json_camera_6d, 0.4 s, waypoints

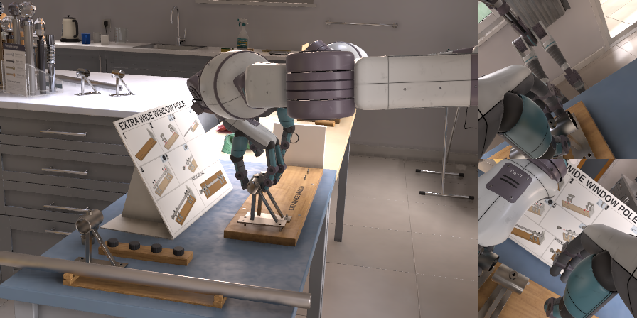R 78 -25 1530, -2 97 24, -97 -8 22, 36, tips 21 30 153, 34 86 155, 9 86 154. L 41 53 1412, 1 97 25, -97 -6 24, 27, tips 23 -34 153, 34 -82 155, 9 -81 154. Base. Camera 533, 3 -97 -26
{"right": {"position": [0.078, -0.025, 1.530], "rotation": [-0.235, 0.228, -0.945, -0.972, -0.078, 0.223], "gripper": 0.036, "thumb": [0.021, 0.030, 0.153], "index": [0.034, 0.086, 0.155], "middle": [0.009, 0.086, 0.154]}, "left": {"position": [0.041, 0.053, 1.412], "rotation": [-0.245, 0.246, -0.938, -0.970, -0.055, 0.239], "gripper": 0.027, "thumb": [0.023, -0.034, 0.153], "index": [0.034, -0.082, 0.155], "middle": [0.009, -0.081, 0.154]}, "base": [0.000, 0.000, 0.000]}

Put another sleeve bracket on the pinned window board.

{"right": {"position": [0.078, -0.024, 1.530], "rotation": [-0.235, 0.228, -0.945, -0.972, -0.077, 0.223], "gripper": 0.036, "thumb": [0.022, 0.030, 0.154], "index": [0.033, 0.086, 0.155], "middle": [0.009, 0.086, 0.154]}, "left": {"position": [0.043, 0.056, 1.406], "rotation": [-0.245, 0.246, -0.938, -0.970, -0.055, 0.238], "gripper": 0.013, "thumb": [0.025, -0.053, 0.148], "index": [0.032, -0.072, 0.152], "middle": [0.008, -0.072, 0.151]}, "base": [0.000, 0.000, 0.000]}
